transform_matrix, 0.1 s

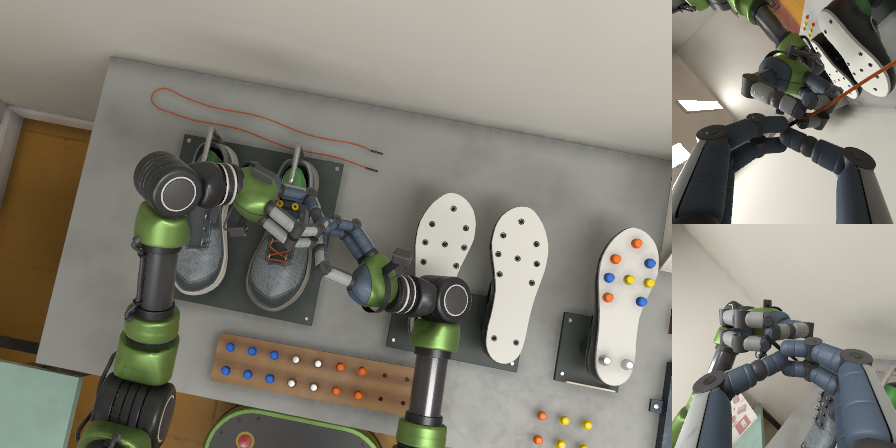R 618 4 345, 50 84 22, 74 -28 -62, 0, tips 0 -5 129, 12 5 131, -12 4 131. L 618 -11 371, -26 -95 -19, 71 -6 -70, 0, tips 0 5 128, 12 -5 131, -12 -3 130. Base. Camera 489 -66 1452, 13 4 -99, 19 -98 -1
right matrix: 0.457 0.736 0.500 0.618 -0.469 -0.279 0.838 0.004 0.756 -0.617 0.217 0.345; gripper: 0.000; thumb: 0.000 -0.005 0.129; index: 0.012 0.005 0.131; middle: -0.012 0.004 0.131
left matrix: -0.655 0.708 -0.264 0.618 0.317 -0.060 -0.947 -0.011 -0.686 -0.704 -0.185 0.371; gripper: 0.000; thumb: 0.000 0.005 0.128; index: 0.012 -0.005 0.131; middle: -0.012 -0.003 0.130
base: 0.000 0.000 0.000

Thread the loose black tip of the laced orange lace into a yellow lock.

right matrix: 0.457 0.735 0.501 0.617 -0.468 -0.280 0.838 0.005 0.756 -0.617 0.217 0.345; gripper: 0.005; thumb: 0.000 -0.011 0.130; index: 0.012 0.011 0.131; middle: -0.012 0.010 0.131
left thumb: 0.000 0.003 0.128; index: 0.012 -0.002 0.129; middle: -0.012 0.000 0.129
